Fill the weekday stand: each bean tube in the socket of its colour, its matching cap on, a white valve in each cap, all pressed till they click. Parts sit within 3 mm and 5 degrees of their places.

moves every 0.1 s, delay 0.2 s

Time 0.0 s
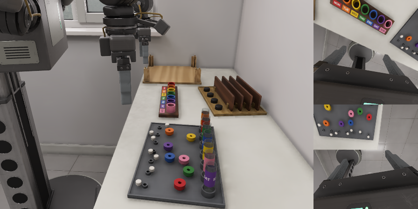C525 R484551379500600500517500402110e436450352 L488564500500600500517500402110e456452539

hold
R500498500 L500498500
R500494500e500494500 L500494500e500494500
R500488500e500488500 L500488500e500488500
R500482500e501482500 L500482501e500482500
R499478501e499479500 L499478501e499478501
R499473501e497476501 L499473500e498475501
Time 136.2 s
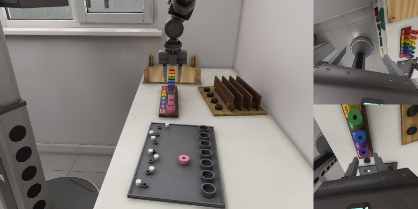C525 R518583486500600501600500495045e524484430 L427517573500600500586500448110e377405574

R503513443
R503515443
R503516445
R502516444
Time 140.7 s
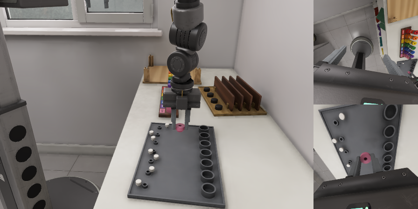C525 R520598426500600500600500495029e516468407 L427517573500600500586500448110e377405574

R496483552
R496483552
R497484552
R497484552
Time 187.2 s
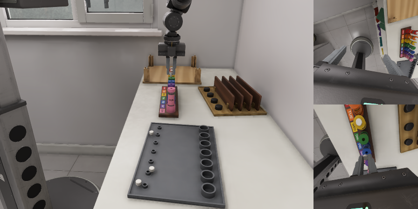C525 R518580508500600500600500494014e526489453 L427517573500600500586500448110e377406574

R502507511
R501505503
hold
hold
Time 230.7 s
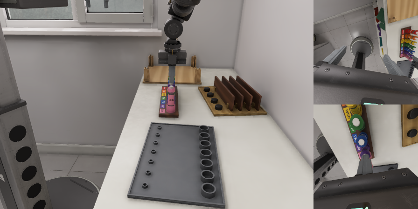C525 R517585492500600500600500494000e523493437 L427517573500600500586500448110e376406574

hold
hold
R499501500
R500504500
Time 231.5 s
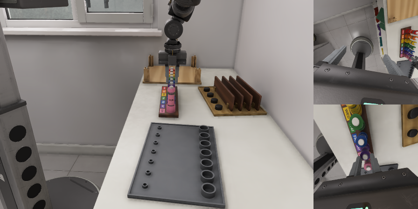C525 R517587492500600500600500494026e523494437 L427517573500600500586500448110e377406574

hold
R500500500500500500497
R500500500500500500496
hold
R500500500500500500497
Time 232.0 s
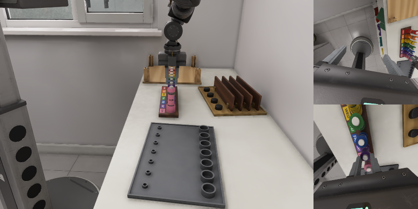C525 R517587492500600500600500494022e523494437 L427517573500600500586500448110e377406574

hold
R500500500500500500497
hold
R500500500500500500497
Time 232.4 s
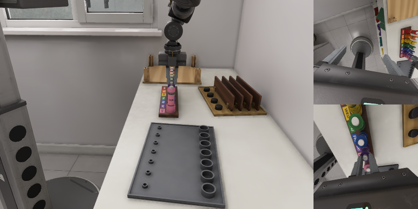C525 R517587492500600500600500494016e523494437 L427517573500600500586500448110e377406574

hold
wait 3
R499499500500500500496
R499498500500500500509
R500498501
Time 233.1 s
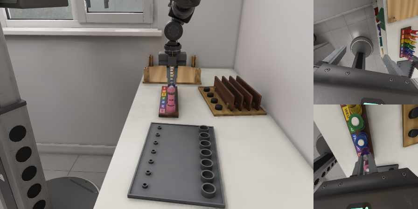C525 R517587492500600500600500494015e523494437 L427517573500600500586500448110e377406574

R500498501
hold
hold
hold
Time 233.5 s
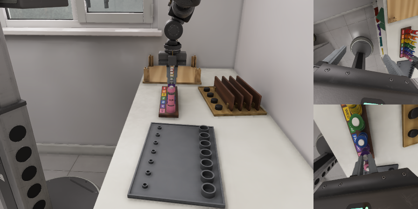C525 R517586492500600500600500494015e523494437 L427517573500600500586500448110e377406574

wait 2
R500499500500500500490
hold
R500497500
R499495500
R499492500
R500489500
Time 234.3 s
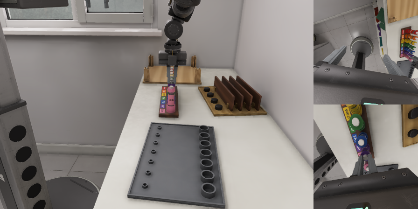C525 R517586492500600500600500494014e523493437 L427517573500600500586500448110e377406574

R500487500
R500486500
R500488500e502492500
R500492500e503490501
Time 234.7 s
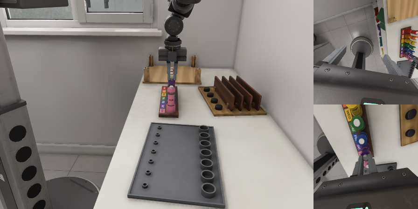C525 R517581492500600500600500494014e524491436 L427517573500600500586500448110e377406574

R499495500e502493501
R499497500e501496501
Re501497501
R500499500
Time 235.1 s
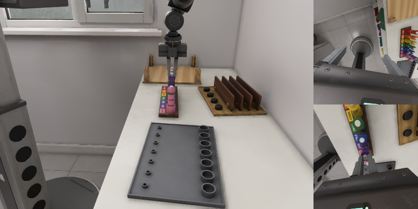C525 R517578492500600500600500494014e525488436 L427517573500600500586500448110e377406574

hold
hold
hold
R500502500
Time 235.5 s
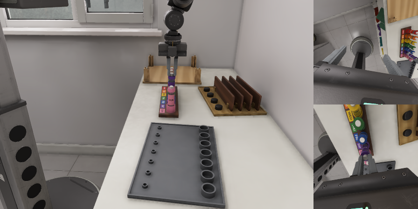C525 R517578492500600500600500494014e525487437 L427517573500600500586500448110e377406574

R500505500
R500507500
R500507500
R499508500
R499509500
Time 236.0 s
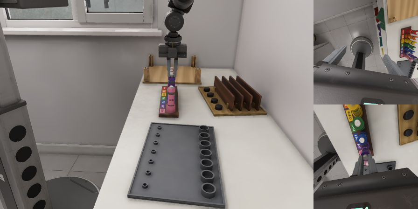C525 R517580492500600500600500494014e525488437 L427517573500600500586500448110e377406574

R500510500
R500510500
R499509500
R500508500
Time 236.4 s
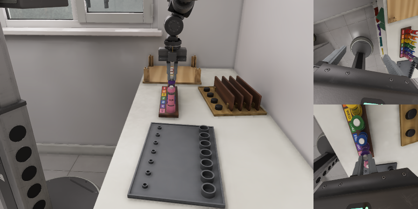C525 R517584492500600500600500494014e524490437 L427517573500600500586500448110e377406574

R500505500
R499503500
R499502500
hold
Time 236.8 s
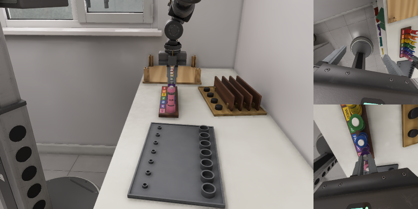C525 R517587492500600500600500494014e524492438 L427517573500600500586500448110e377406574

hold
R500502500
R500504500
R500506500
R500508500
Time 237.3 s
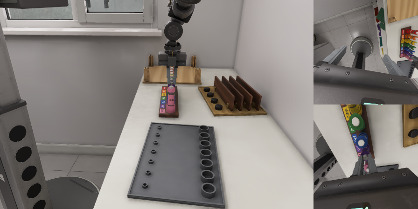C525 R517587492500600500600500494014e524492438 L427517573500600500586500448110e377406574

R500509500
hold
hold
R501512499
R501514499
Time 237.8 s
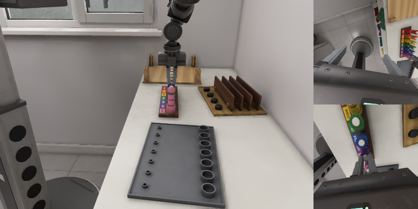C525 R517587492501600500600499494014e524492438 L426517573500600500585500448110e377406574

R500515499
R500516499
hold
hold
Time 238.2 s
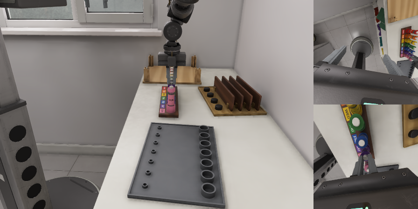C525 R517588492501600501600499494014e524492438 L426517573500600500586500448110e377406574

R501515499
hold
R501514499
R501511499
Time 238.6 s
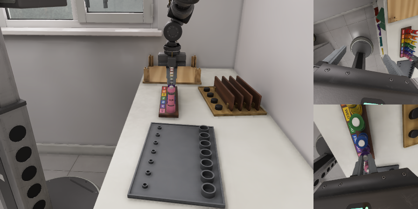C525 R517588492501600501600499494014e524492438 L426517573500600500585500448110e377406574

R501507499
R501503499
R500500499
R500500499
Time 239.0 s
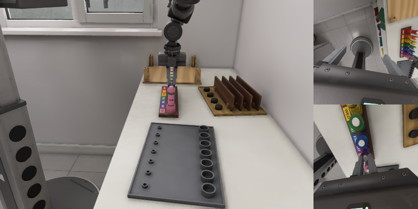C525 R517588492500600500600500494014e524492438 L427517573500600500586500448110e377406574

hold
hold
hold
R500500500500500500509
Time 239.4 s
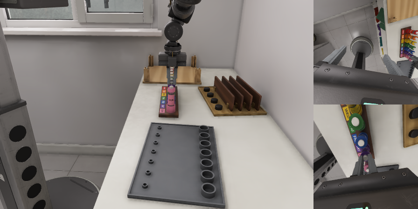C525 R517588492500600500600500494014e524492438 L427517573500600500586500448110e376406574

hold
R500499500
R500498500
R500498500499500500509
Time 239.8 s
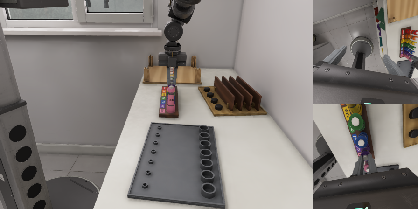C525 R517588492500600500600500494015e524492438 L427517573500600500586500448110e377406574

R500498500
R500499500500500500509
hold
hold
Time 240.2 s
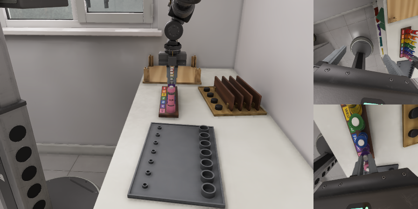C525 R517587492500600500600500494015e524492438 L427517573500600500586500448110e377406574

hold
R499500500500500500490
R499499500
R500495500
R500489500
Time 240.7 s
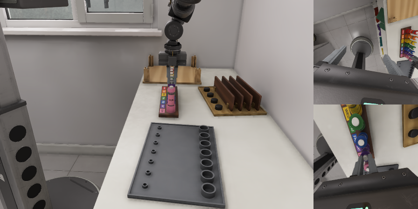C525 R517587492500600500600500494015e524492438 L427517573500600500586500448110e377406574

R500485500
R500485500
R500487500
R499491500
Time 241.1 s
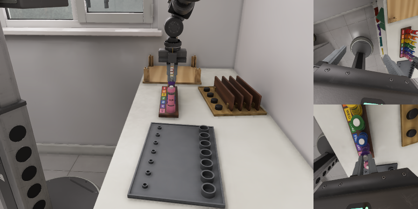C525 R517582492500600500600500494014e525489437 L427517573500600500586500448110e377406574

R499497500
R500502500
R500506500
R500508500
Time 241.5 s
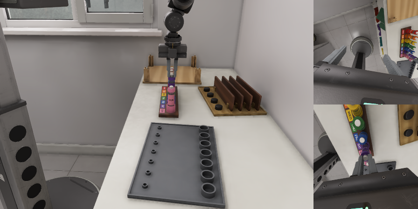C525 R517579492500600500600500494014e525489437 L427517573500600500586500448110e377406574

R499510500
R500512500
R500512500
R500512500
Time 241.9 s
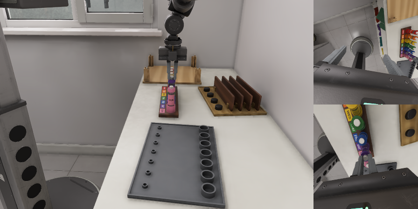C525 R517583492500600500600500494014e524491437 L427517573500600500586500448110e377406574

R499511500
R499509500
R500507500
R500509500
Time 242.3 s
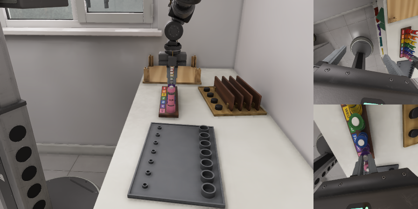C525 R517588492500600500600500494014e524492438 L427517573500600500586500448110e377406574

R500510500
R501511499
R501511499
hold
